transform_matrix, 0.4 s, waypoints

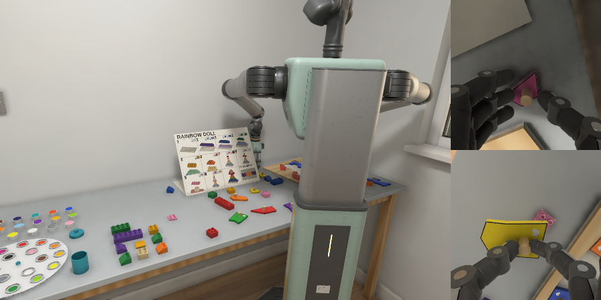R 335 -207 87, 2 6 -100, 36 93 7, 8, tips 0 -15 144, 23 88 140, 0 10 146, -23 88 140. L 585 195 28, -6 0 -100, 100 5 -6, 24, tips 0 22 145, 23 -20 146, 0 -20 146, -23 -20 146. Base. Camera -989 345 608, 95 1 -30, 2 -100 3
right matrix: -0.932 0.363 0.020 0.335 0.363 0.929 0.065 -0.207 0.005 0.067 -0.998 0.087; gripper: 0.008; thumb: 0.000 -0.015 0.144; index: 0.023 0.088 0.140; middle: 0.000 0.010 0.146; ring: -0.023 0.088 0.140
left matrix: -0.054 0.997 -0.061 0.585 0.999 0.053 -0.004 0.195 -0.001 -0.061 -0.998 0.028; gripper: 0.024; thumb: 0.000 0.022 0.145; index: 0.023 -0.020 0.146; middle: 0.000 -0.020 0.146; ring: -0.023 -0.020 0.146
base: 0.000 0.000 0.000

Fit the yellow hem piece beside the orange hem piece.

right matrix: -0.976 -0.218 -0.022 0.365 -0.219 0.974 0.063 -0.192 0.007 0.066 -0.998 0.087; gripper: 0.000; thumb: 0.000 -0.011 0.143; index: 0.023 0.086 0.141; middle: 0.000 0.002 0.143; ring: -0.023 0.085 0.142
left matrix: -0.053 0.997 -0.064 0.584 0.999 0.053 -0.012 0.195 -0.008 -0.065 -0.998 0.028; gripper: 0.025; index: 0.023 -0.020 0.147; middle: 0.000 -0.020 0.147; ring: -0.023 -0.020 0.147
